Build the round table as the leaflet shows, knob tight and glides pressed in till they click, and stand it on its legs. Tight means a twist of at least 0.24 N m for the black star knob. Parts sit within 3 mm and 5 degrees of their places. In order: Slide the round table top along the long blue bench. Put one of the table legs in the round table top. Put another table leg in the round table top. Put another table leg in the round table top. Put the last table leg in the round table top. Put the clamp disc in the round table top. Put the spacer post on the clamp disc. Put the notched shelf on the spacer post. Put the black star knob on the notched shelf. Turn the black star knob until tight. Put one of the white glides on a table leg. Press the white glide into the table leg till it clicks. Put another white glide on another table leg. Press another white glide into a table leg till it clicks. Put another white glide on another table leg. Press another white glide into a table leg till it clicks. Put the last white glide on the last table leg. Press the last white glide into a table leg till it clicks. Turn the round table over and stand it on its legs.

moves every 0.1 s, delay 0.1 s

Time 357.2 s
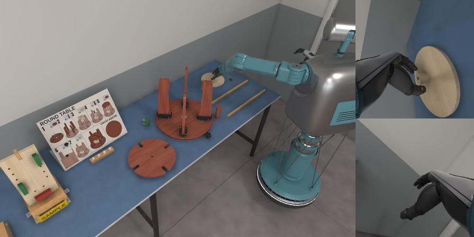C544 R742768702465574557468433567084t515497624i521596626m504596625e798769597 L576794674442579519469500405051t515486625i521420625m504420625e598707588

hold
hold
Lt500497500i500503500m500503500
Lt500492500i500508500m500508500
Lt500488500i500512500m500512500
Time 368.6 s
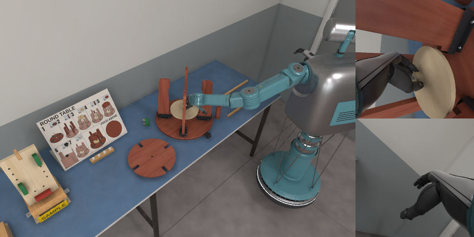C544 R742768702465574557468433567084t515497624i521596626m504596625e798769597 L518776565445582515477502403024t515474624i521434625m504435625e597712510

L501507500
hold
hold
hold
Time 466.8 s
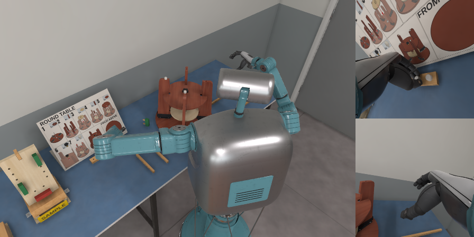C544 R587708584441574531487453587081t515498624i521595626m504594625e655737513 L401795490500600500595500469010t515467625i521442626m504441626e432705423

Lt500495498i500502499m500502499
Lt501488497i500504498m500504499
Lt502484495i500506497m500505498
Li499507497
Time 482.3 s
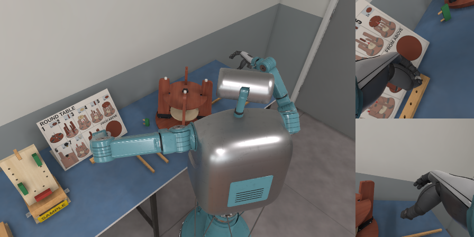C544 R587708584441574531487453587081t515498624i521595626m504594625e655737513 L408789496500600500521500402009t515466624i521443625m504441624e432701416

L500458500
L500471500
L500489500
hold
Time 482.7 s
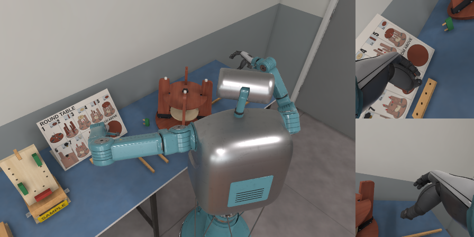C544 R587708584441574531487453587081t515498624i521595626m504594625e655737513 L408777496500600500521500402009t515466624i522442626m504441625e433697411

hold
hold
B501497501
B504490506
B509479512
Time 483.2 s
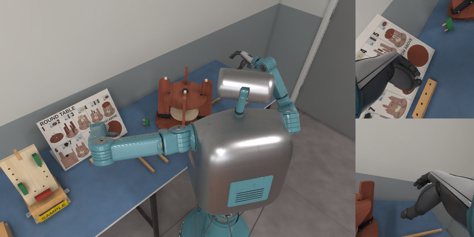C544 R587708584441575531486453587081t515498624i521595626m504594625e656737514 L408777496500600500522500402009t515466624i522442626m504441625e435697411

B514469517
B518459522
B521452527
B524446530
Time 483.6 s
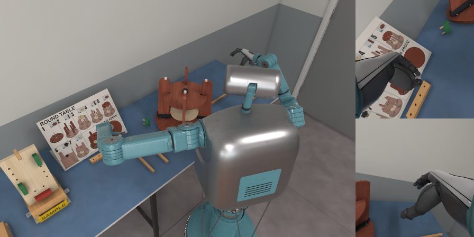C544 R590708593440575528482453586081t515498624i521595626m504594625e662737525 L416777496500600500526500403009t515466624i522442626m504441625e446697413

B526443531
B527441532
B526442532
B525445531
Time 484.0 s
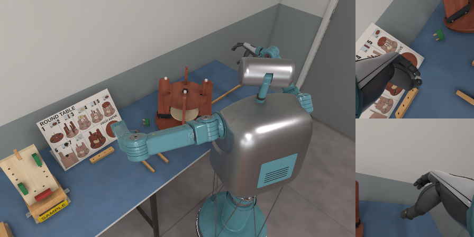C544 R595708610437575522474453584081t515498624i521595626m504594625e673737550 L431777497500600500535500406009t515466624i522442626m504441625e469697417

B523450529
B520457525
B515465520
Lt503493498i499507497m500502499 B511474514
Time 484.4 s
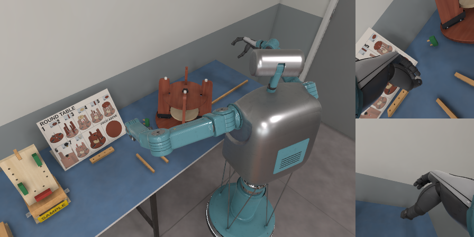C544 R598708627435574516467453582081t515498624i521595626m504594625e681737573 L445777500500600500543500410009t515466624i522442626m504441625e489697423

B506485508
hold
hold
hold
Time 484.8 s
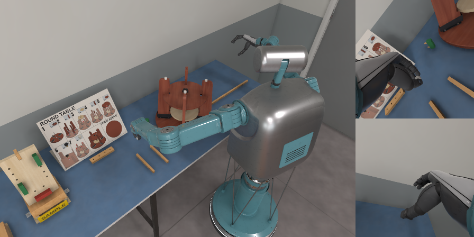C544 R599708633435574515464453581081t515498624i521595626m504594625e683737581 L449777501500600500546500411009t516466624i521443625m504442624e496697426

hold
hold
hold
hold
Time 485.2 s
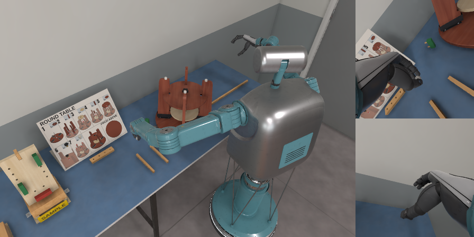C544 R599708632435574515464453581081t515498624i521595626m504594625e683737581 L449777501500600500546500411009t516466624i521442625m504442624e496697426

Lt500493499
hold
hold
L500489520501499499500
L500477540502497497500
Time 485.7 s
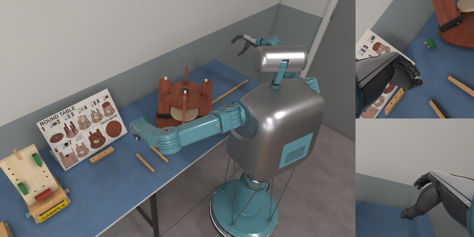C544 R599708632435574515464453581081t515498624i521595626m504594625e683737581 L449777501500600500546500411009t515467625i521443625m504442624e495698427

L500471551503496497500
L501472550503496497500
L503471549503496498500
L504471548503496498500
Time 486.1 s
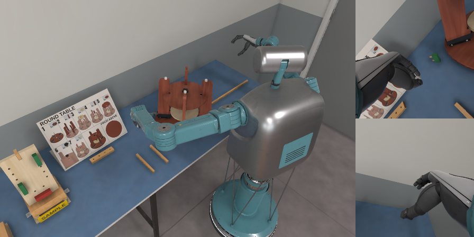C544 R599708632435574515464453581081t515498624i521595626m504594625e683737581 L450765522504600504551502414009t515467625i521443625m504442624e490702437

L505470549502496498500
L505470548502496499500
L507470548502495499500t502492497
L509470547502494499500e495498539
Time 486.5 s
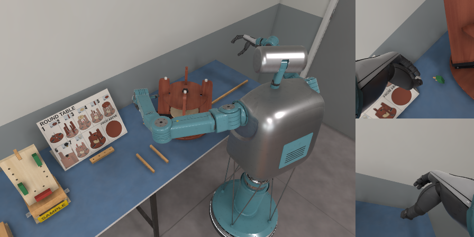C544 R599708632435575515464453581081t515498624i521595626m504594625e683737581 L452753542506599508556503417009t515467625i521443625m504442624e487705452

L510469547501494500500
L511468546501494500500
L514468545500494500500
L517468544500494501500
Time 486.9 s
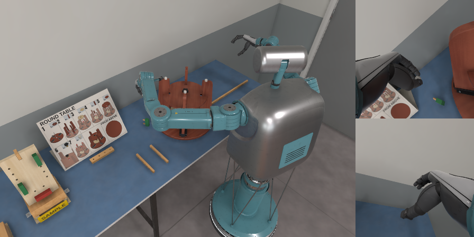C544 R599708632435574515464453581081t515498624i521595626m504594625e683737581 L456741559507599510562503422009t516466624i521443625m504442624e486703466

L520468543500493501500
L524468541500493501500
L530469537499492501500
L536471533498492501500e516480539
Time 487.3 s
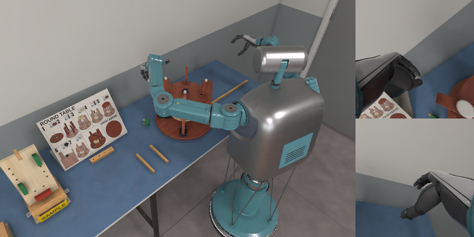C544 R599708632435575515464453581081t515498624i521595626m504594625e683737581 L465726579505599510570503429009t516466624i521443625m504442624e491697489

L543475527497492501500e517480535
L548478522497492501500e518482531
L552482517497492501500e519485530
L553484513497492501500t501490497e520486528
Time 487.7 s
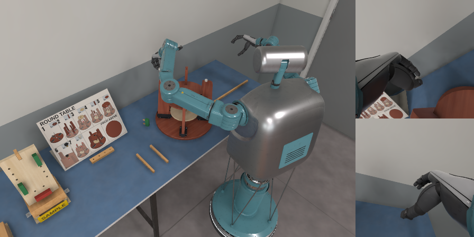C544 R599708632435575515464453581081t515498624i521595626m504594625e683737581 L481717589503600507577502437009t516466624i521443625m504442624e497691500

L555486510497492501500t501489497i499508497e522486528
L555487508497492501500i499509497m500502499
L555490505496492501500t501488497
L552495503497493501500
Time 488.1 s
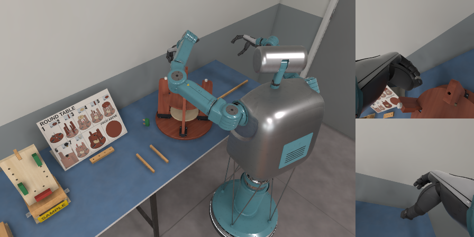C544 R599708632435575515464453581081t515498624i521595626m504594625e683737581 L503711594501600503584501446008t515466624i521443625m504442624e505685511

L537509502498495501500
L519522501t501491497i500508497
L505519500t501492498m500501500
L501508500t501493498i500507498
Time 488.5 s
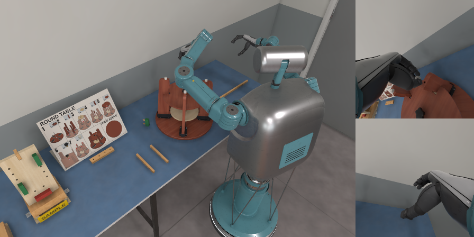C544 R599708632435574515464453581081t515498624i521595626m504594625e683737581 L519715594499600500588501453008t515466624i521443625m504442624e512686518

hold
hold
hold
L499501500
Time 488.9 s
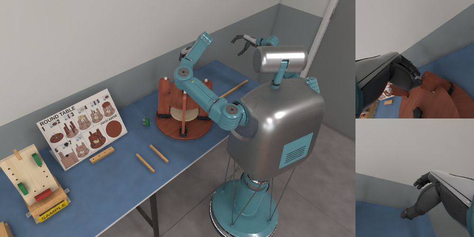C544 R599708632435574515464453581081t515498624i521595626m504594625e683737581 L519716594499600500588501453009t515466624i522443625m504442624e512687518

L499503500
L499505500
L500506500
L500506500
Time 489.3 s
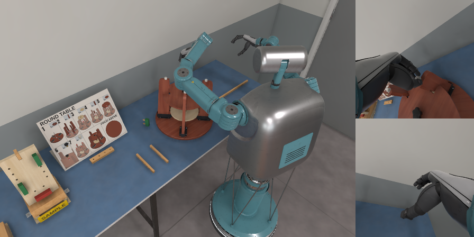C544 R599708632435574515464453581081t515498624i521595626m504594625e683737581 L519717594500600500588500453009t515466624i522443625m504442624e512687518

L500505500
L500504500
hold
hold
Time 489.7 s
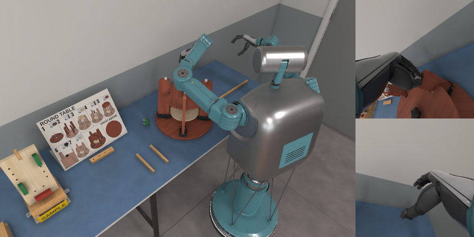C544 R599708632435574515464453581081t515498624i521595626m504594625e683737581 L519719594500600500588500453009t515466624i522443625m504442624e511689518

hold
hold
Lt501496499i500503499
Lt501500500i500501500m500501500
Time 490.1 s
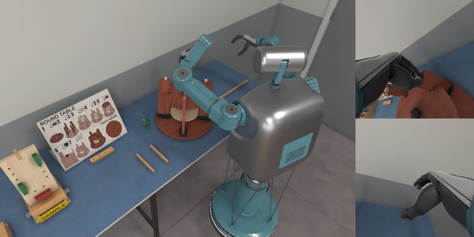C544 R599708632435574515464453581081t515498624i521595626m504594625e683737581 L519719594500600500588500453009t515466624i522443625m504442624e511689518

Lt500501500i500499500m500499500
Lt500501500i500498500m500498500
Lt500502500i500498500m500497500
Lt500503500i500497500m500496500
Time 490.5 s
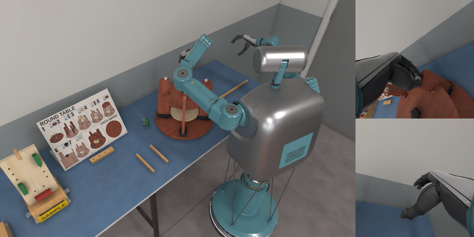C544 R599708632435574515464453581081t515498624i521595626m504594625e683737581 L519719594500600500588500453012t515468625i522441626m504441624e511689518

Li500496500
Li500495500m500497501
hold
Li499498500
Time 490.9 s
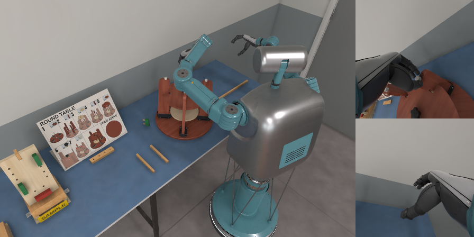C544 R599708632435574515464453581081t515498624i521595626m504594625e683737581 L519719594500600500588500453019t515471625i522436626m504437625e511689518

Lm500499500
hold
L500496500e501494500
L499489500
L496487501
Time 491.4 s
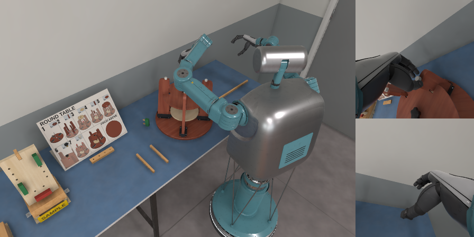C544 R599708632435574515464453581081t515498624i521595626m504594625e683737581 L519718594500600500588500453021t515471625i521435626m504435625e512687517

L490493503
L487500504
L490504503
L495507502
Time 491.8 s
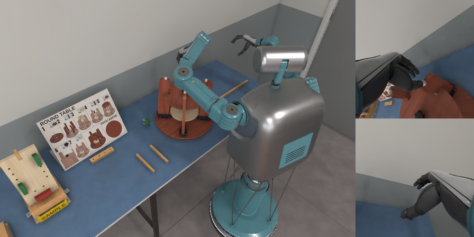C544 R599708632435574515464453581081t515498624i521595626m504594625e683737581 L515716595500600500588500453021t515471625i521435626m504435625e511686517

L498509501
L499510500
L499514500
L499515500
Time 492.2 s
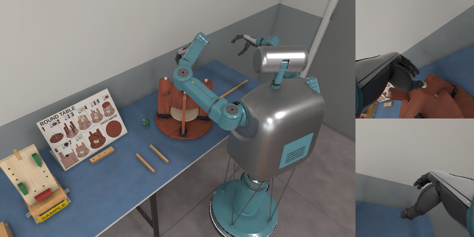C544 R599708632435574515464453581081t515498624i521595626m504594625e683737581 L515717596500600501588501453021t515471624i521435626m504435625e511687517

hold
L498514501
hold
hold
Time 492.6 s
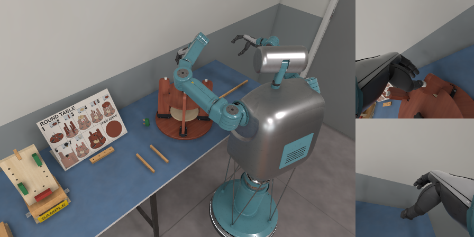C544 R599708632435574515464453581081t515498624i521595626m504594625e683737581 L515717596501600501588500453020t515470624i521435626m504435625e511687517

L498504501t500502501
L498493502t500505501i500497500m500497500
L496481505501501500500t500512501i500492500m500491500
L495470505502502500500t500510500i500491500m500491500
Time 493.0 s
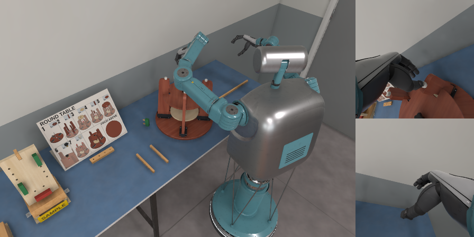C544 R599708632435575515464453581081t515498624i521595626m504594625e683737581 L514716596501600500588499453025t515473625i521433626m504434625e512686518

L500467500501500500500t500506500
L504471496499498501500t500501499e509481502
L504482496e506486501
L502493498
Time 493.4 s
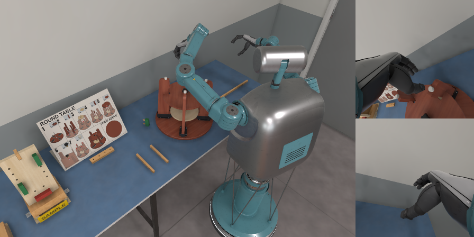C544 R599708632435574515464453581081t515498624i521595626m504594625e683737581 L514704596501600501588500453040t515481625i521426626m504426625e514680518

hold
hold
hold
hold
R497499502500501501500
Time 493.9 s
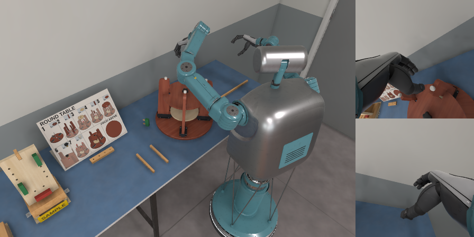C544 R599708632435574515464453581081t515498624i521595626m504594625e683737581 L514702596500600500588500453040t515481624i521426626m504426625e515679518

R493496506500502504500e500496502
R489494511500504507500e502492504
R486492515500505509500e503489506
R482490517501505511500e501487507
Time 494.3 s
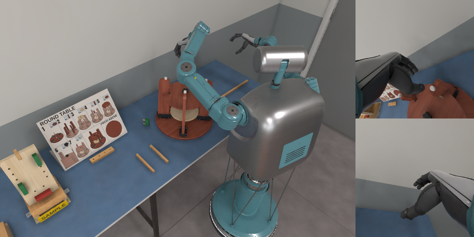C544 R595705636430569518473450582081t515498624i521595626m504594625e684734583 L515702596500600500588500453040t515481624i521426626m504426625e515679518

R480488519502505513500e502485507
R480488520503504515500e503483507
R480489520503502516500e504481507
R482492518504499517500e505480507 L500500500499500500500
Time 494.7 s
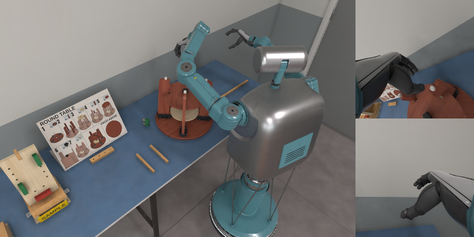C544 R587700644420555524486444582081t515498624i521595626m504594625e684729585 L514702596500600500588500453040t515481624i521426626m504426625e515679518

R485495515504496516500e507479506
R490500512504492514500e508478505
R495506508503488511500e508477504
R500513504500485507500e509478503
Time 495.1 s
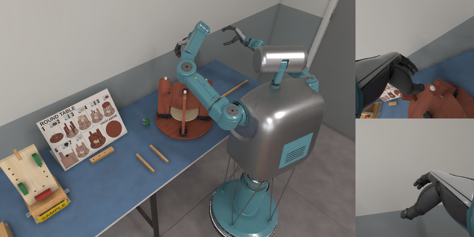C544 R581698650409536519492438578081t515498624i521595626m504594625e687719588 L514702596500600500588500453040t515481624i521426626m504426625e515679518

R507520502497483503500e510478502
R515527500494482499500e511479501
R523532498490482495500e511481500
R530536497487483490500e511481499
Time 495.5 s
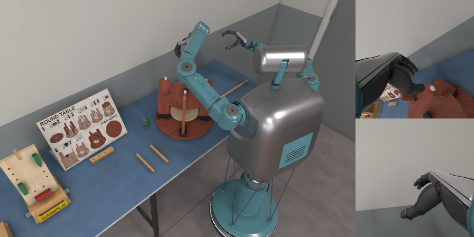C544 R586709649407535491472444578081t515498624i521595626m504595625e692709588 L514702596500600500588500453040t515481624i521426626m504426625e515679518

R535537497485486488500
R539535497484489487500
R540532496483491487500
R537527496484493488500
